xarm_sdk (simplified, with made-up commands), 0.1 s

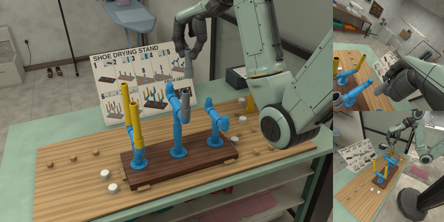R 564 37 391, 10 2 -99, 94 31 10, 10, tips 19 41 148, 31 72 150, 8 70 149, -13 52 68. Base. Camera -80 436 695, 75 -37 -55, -47 -88 -6
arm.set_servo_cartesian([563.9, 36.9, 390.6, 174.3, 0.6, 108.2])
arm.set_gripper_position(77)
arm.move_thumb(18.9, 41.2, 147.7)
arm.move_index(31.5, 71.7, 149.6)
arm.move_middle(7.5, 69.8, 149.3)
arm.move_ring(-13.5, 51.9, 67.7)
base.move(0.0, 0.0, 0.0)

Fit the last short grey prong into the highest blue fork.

arm.set_servo_cartesian([584.4, 74.7, 394.1, 174.0, 0.4, 108.3])
arm.set_gripper_position(0)
arm.move_thumb(21.2, 65.5, 138.2)
arm.move_index(28.5, 56.9, 143.9)
arm.move_middle(7.2, 59.8, 145.0)
arm.move_ring(-13.5, 51.4, 67.6)
